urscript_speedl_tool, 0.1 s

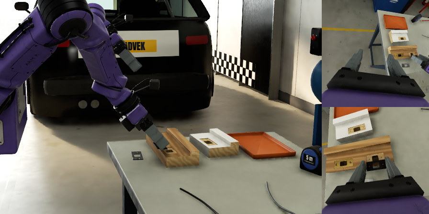R 1 407 1383, 62 77 16, 24 0 -97, 56. L -78 258 1719, 67 73 -12, -3 -14 -99, 71. Camera 1316, 0 22 97, 100 -1 0

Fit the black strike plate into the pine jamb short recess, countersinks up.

speedl(in_tool([0.022, -0.001, 0.033, 0.03, -0.08, 0.03]), a=5) # right
rq_move(131) # right
speedl(in_tool([0.000, 0.000, 0.000, 0.00, 0.00, 0.00]), a=5) # left
rq_move(63) # left
